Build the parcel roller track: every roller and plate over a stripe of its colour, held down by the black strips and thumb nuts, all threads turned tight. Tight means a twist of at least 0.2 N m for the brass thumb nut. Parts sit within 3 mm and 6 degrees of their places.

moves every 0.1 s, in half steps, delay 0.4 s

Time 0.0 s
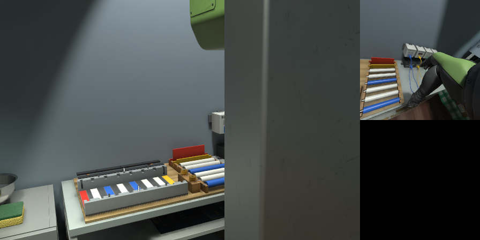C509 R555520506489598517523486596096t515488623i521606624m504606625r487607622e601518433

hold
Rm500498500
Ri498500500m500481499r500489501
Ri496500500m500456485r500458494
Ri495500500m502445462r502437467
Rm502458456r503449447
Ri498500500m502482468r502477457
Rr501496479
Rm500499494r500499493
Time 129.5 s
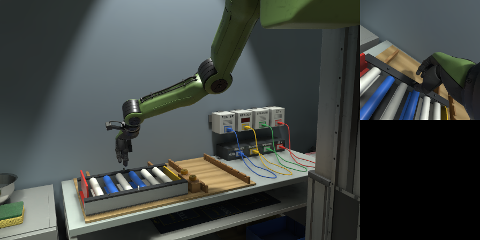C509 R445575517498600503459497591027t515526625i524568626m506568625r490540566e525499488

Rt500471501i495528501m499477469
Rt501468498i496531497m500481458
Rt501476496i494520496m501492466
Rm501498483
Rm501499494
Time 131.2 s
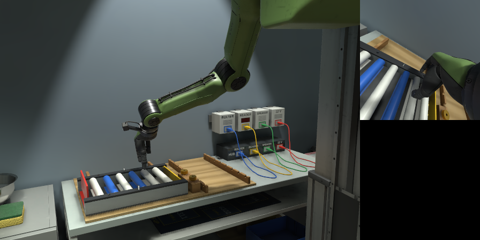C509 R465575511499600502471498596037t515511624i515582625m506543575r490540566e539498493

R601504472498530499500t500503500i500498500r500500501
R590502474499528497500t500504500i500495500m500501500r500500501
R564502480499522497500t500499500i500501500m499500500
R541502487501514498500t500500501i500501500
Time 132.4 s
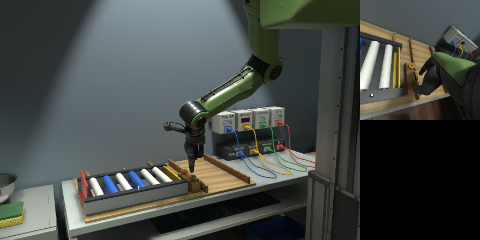C509 R507576500500600500512500599022t515521624i515573625m506543574r490540566e566492496

R500510500500506500500
R500520500500512500500
R502528501500518500500
R502534501500520500500
R501530498501516498500
R500518500501510498500
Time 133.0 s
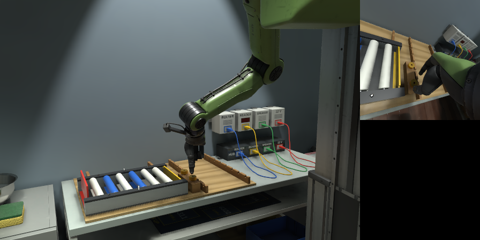C509 R507577500500600500515500599022t515521624i515573625m506543574r490540566e566493495

hold
hold
hold
R500502500499502502500t500505500i500496500
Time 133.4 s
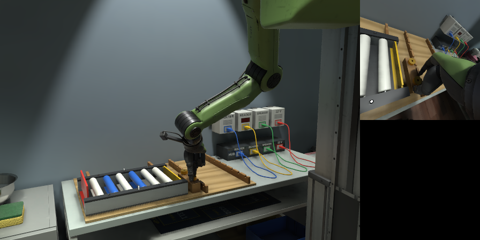C509 R507584500500600500527500596022t515521624i515573625m506543574r490540566e563498490

R499504497
R499502497499502502500i500496500
R500500500t500504500i500496500
Ri500496500
Rt500503500i500496500
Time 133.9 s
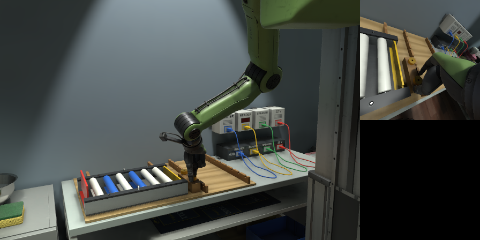C509 R507584500500600500528500596021t515522624i516572625m506543574r490540566e563499489

Rt500504500i500496500
Rt500502499i500498499
R500496500500498500500t500506498i500493498m500500498r500500498
R500490500500494500500t501511497i501489497m501500497r500500497
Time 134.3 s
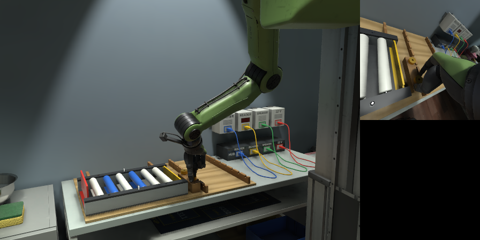C509 R507585500499600500529500596013t515527624i516567625m506543574r490540566e563499489

R496480499500486500500i501489497r500500497
R493472495498480499500t500511497m500500497r500500497
R486470491496474499500i501489497m500500497r500500497
R479474486494468498500m500500497r500500497
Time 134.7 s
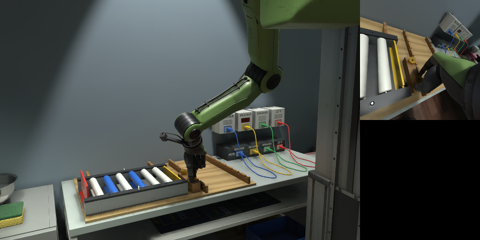C509 R507584500499600500529500596011t515528624i516566625m506543574r490540566e563499489

R470482483492464499500i502489497m500500497r500500497
R466488482492464499500
R465490479492464497500m500500497r500501497
R464492477494464498500
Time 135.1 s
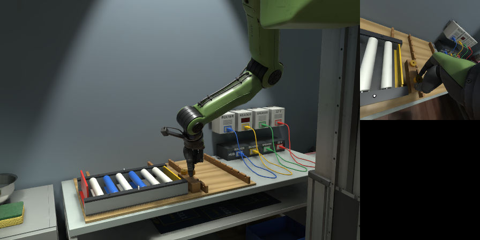C509 R506579499500600498515502599009t516530624i515565625m506543570r490540561e565495493

R463494479494464500500m500500497
R463494479496464501500m500501498r500501499
R463494479496464501500
R463494479497464501500
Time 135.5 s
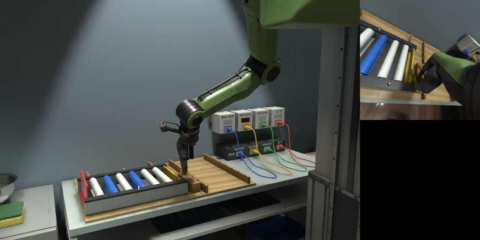C509 R499576495502600493487507599009t515530624i516565625m507543566r490540558e564493495

R461496478497464501500m500501499r500501499
R460496475499464504500
R462498476499464504500
R462498476501462504500
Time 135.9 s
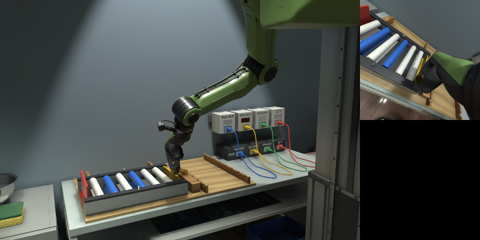C509 R490574490505599491458511590010t515530624i516565625m507544563r490542556e562494496

R460498475502462505500
R458498475502464505500
R458500475504466506500
R458502475504466506500
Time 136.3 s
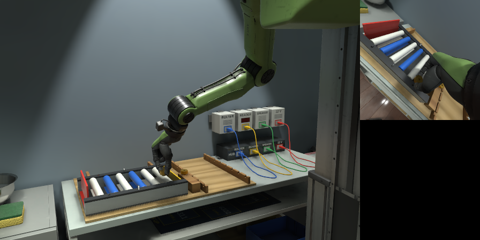C509 R482574485506599491437510577010t515530624i516565625m507545563r490543555e560495495

R457504477506466508500
R463506479506470506500
R474504484504480506500
R482502490502488505500
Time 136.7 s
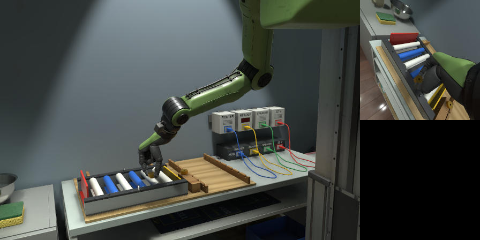C509 R473574480504600495418507557010t515530624i516565625m507545562r490543555e557498492

R491502495501494503500
hold
hold
hold
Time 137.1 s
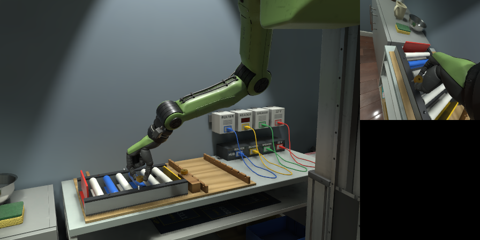C509 R464575475500600499407500537010t515530624i516565625m507545562r490543555e554501488

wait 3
R501502498
R501506498500498500500
R503508499
R503512499501498498500
R501514498501496498500
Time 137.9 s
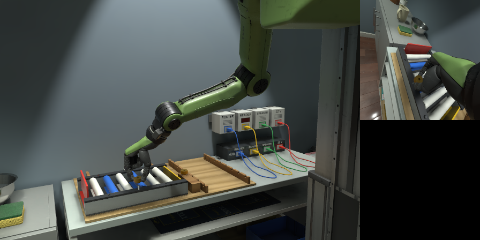C509 R464575475499600500406500535010t515530624i516565625m507545562r490543555e554502488

R500512500
R500510500500498500500
R500506500
hold
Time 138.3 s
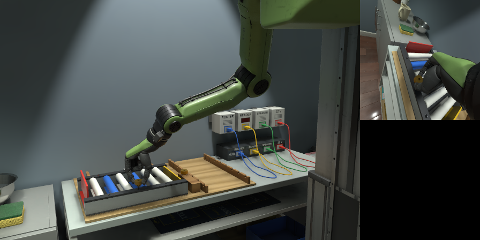C509 R464578475500600500406500533010t515530624i516565625m507545562r490543555e554502487

hold
hold
hold
hold
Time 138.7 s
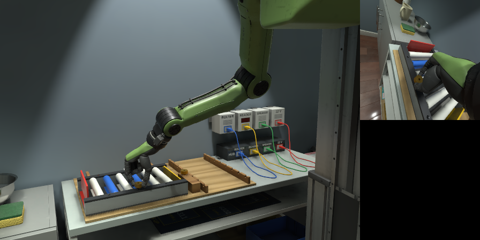C509 R464579475500600500405500532010t515530624i516565625m507545562r490543555e554503486

Rt501504499i501496499m500500501r500500501
Rt500496500i500504500m500500502r500499502
Rt498495500i501505500m500500503r500499503
Rt493497500i507503500
Rt487502500i512498500m500500502r500500502
Rt486507500i514493500m500499502
Rt490508500i509492500r500500502
Rt498509500i502492499m500500502
Rt505510499i496491498
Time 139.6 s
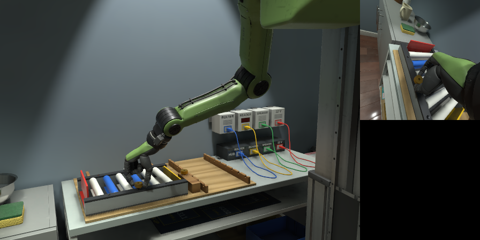C509 R464579475500600500405500532017t513526624i518569625m507545565r490542558e554503486

Rt508510499i494490498
Rt508506499i495493498
Rt508505499
Rt509504499i495494497m500500501
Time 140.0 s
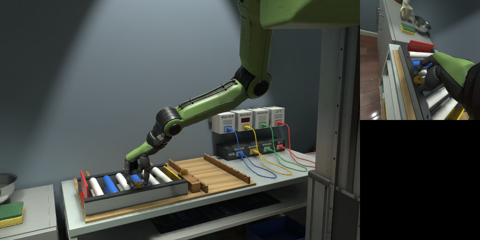C509 R464579475500600500405500532004t500533624i531561625m507544567r490542560e554503486

Rt510505499i494495498r500500501
Rt510505498i493495497
Rt511506497i493494497
Rt511507497i494493497
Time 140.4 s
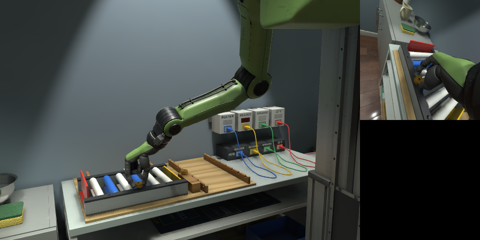C509 R464579475500600500405500532001t503536624i528559625m507545568r490542560e554503486

Rt510509497i495491497
hold
R501500498t504499500i498501500
Rt502496500i499504500
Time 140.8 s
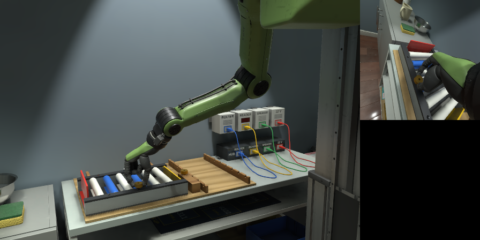C509 R464579475500600500405500532007t508532624i521563625m507545569r490542561e554503486

Rt501495500i499505500
Rt496497500i504503500
Rt489500500i511500500
Rt484505500i515495500
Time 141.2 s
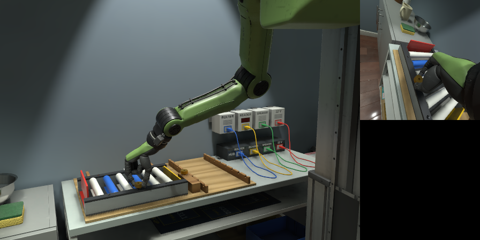C509 R464580475500600500405500532010t515530624i515565625m507545569r490542561e554503486

Rt486508500i513493500
Rt494509500i506492500
Rt502510500i498491499
Rt508511499i494489498
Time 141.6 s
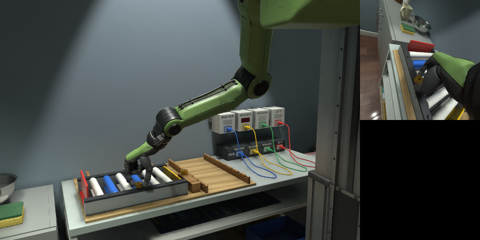C509 R464580475500600500405500532016t512526624i519569625m507545569r490542561e554503486

Rt509506499i494492498
hold
Rt508505499i495494498
Rt510505499i495494497
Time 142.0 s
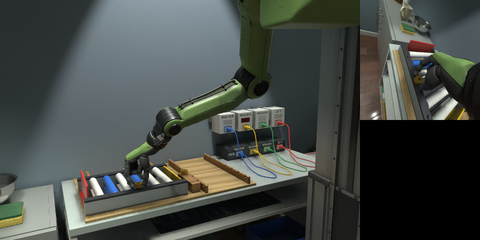C509 R464580475500600500405500532001t501536624i530559625m507545569r490542561e554503486

Rt511505498i494495497
Rt512506498i494494497
Rt511507497i493493497
Rt511508497i494492497
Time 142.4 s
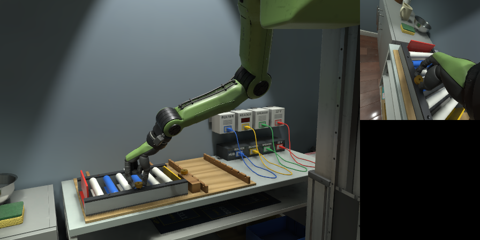C509 R464580475500600500405500532002t503535624i527559625m507545569r490542561e554503486

hold
Rt505500500i497500500
Rt503498500i498503500
Rt502496500i499504500
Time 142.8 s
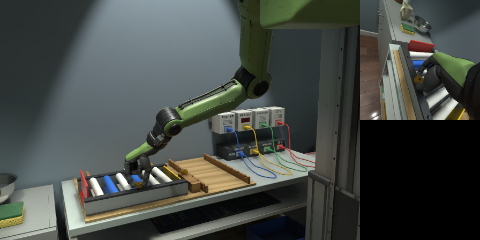C509 R464580475500600500405500532009t509531624i521564625m507545569r490542561e554503486

Rt498496500i501503500
Rt492499500i508501500
Rt485503500i513497500
Rt485507500i515493500
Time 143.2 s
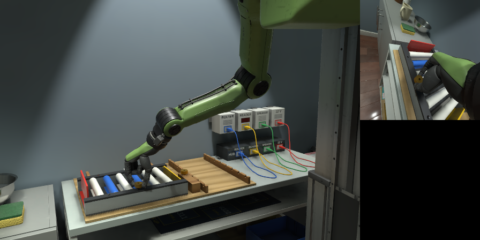C509 R464580475500600500405500532012t516528624i515566625m507545569r490542561e554503486

Rt490508499i509492499
Rt499509500i501491499
Rt506511499i495490498
Rt508510499i494490498
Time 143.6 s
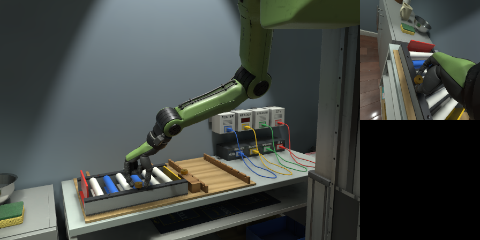C509 R464580475500600500405500532015t509526624i522568625m507545569r490542561e554503486

Rt508506499i495493498
Rt508505499
Rt510505499i495494497
Rt511505498i494494497
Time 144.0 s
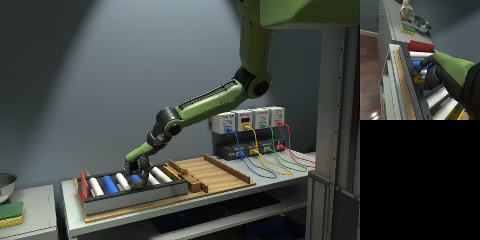C509 R464580475500600500405500532002t501536624i530559625m507545569r490542561e554503486

Rt512506498i493494497
Rt512507498i493493497
Rt511508497i493492497
Rt510509497
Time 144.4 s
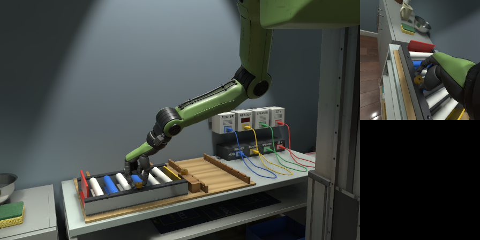C509 R464580475500600500405500532004t503534624i527560625m507545569r490542561e554503486

Rt509510497
Rt503499500i498501500
Rt502496500i499504500
Rt500496500i500504500
